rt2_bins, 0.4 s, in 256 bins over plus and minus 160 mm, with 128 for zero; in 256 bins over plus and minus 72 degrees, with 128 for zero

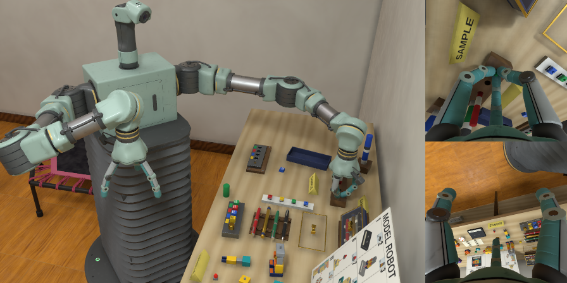R 425 -156 215, 0 0 -100, 0 100 0, 142, tips 0 -82 147, 71 41 147, -71 41 147. L 589 489 41, 0 1 -100, 26 -97 -1, 4, tips 0 10 146, 9 -5 146, -8 -5 146. Base. Camera 1360 -450 944, -73 43 -53, 50 87 1

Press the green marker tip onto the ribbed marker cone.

0 128 128 128 128 128 128 0 128 128 128 128 128 128 128 128 128 127 129 156 127 128 128 255 128 128 128 128 128 128 128 128 128 128 128 128
